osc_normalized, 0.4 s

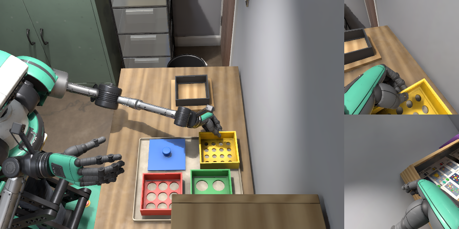R 519 -177 544, 77 63 -13, 62 -67 41, 96, tips 15 -12 123, 21 106 124, 4 106 125, -13 107 122, -28 104 102. L 749 274 46, 60 -19 -78, -4 -98 20, 1, tips 16 -38 125, 22 -55 124, 3 -54 122, -13 -56 122, -28 -60 109. Base. Camera 788 -606 1240, -16 61 -77, 98 18 -5

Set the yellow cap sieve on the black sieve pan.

[0.000, 0.000, 0.000, 0.000, 0.000, 0.000, -1.00, 0.000, 0.000, 0.000, 0.000, 0.000, 0.000, 0.000, 0.000, 0.000, 0.000, 0.000, 0.000, 0.000, 0.000, 0.000, 0.003, 0.003, 0.070, 0.000, 0.000, 0.000, 0.99, -0.007, -0.007, -0.006, 0.000, 0.000, 0.000, 0.000, 0.000, 0.000, 0.000, 0.000, 0.000, 0.000, 0.000, 0.000, 0.000, 0.000, 0.000]
